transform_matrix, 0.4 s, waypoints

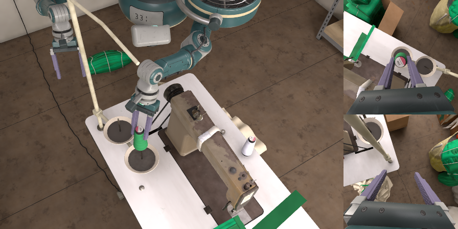R 327 -237 270, 35 14 -93, 38 -92 0, 80. L 530 93 315, 34 -7 -94, -20 -98 0, 33. Camera 1067 298 1268, -55 -11 -83, -24 97 4
right matrix: 0.856 0.384 0.346 0.327 0.356 -0.923 0.145 -0.237 0.375 -0.001 -0.927 0.270; gripper: 0.080
left matrix: 0.918 -0.204 0.341 0.530 -0.192 -0.979 -0.070 0.093 0.348 -0.001 -0.938 0.315; gripper: 0.033

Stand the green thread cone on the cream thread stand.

left matrix: 0.913 -0.205 0.352 0.530 -0.191 -0.979 -0.073 0.093 0.359 -0.001 -0.933 0.272; gripper: 0.020
